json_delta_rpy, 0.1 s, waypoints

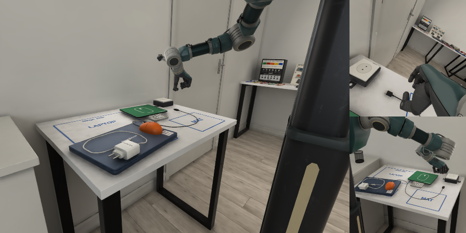R 481 -394 876, 18 -15 -97, -14 -98 13, 15, tips 17 26 106, 17 68 108, 6 44 74, -10 40 66, -22 39 60. Base. Camera -39 430 1027, 53 -80 -30, -82 -56 5

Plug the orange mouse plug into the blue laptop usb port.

{"arm": {"position": {"x": -0.5, "y": 0.2, "z": -15.7}, "rotation": {"roll": 0.1, "pitch": 0.0, "yaw": 0.7}, "thumb": {"thumb_x": -0.4, "thumb_y": -0.5, "thumb_z": -0.1}, "index": {"index_x": -0.4, "index_y": 0.0, "index_z": 0.0}, "middle": {"middle_x": 0.0, "middle_y": 0.0, "middle_z": 0.1}, "ring": {"ring_x": 0.0, "ring_y": 0.1, "ring_z": 0.0}, "little": {"little_x": 0.1, "little_y": 0.0, "little_z": 0.1}}, "base": {"forward": -0.7, "left": -0.1, "turn_left": 0.0}}
